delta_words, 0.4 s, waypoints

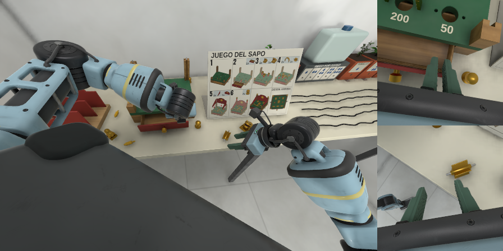R 183 431 260, -46 81 36, 62 0 78, 49. L -37 418 391, -7 83 56, 99 2 11, 10. Base. Camera 502, 0 78 62, 100 0 0

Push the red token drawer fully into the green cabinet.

R right 0 L left 29 down 14 near 44 tipnear 2 close 3 B500500500
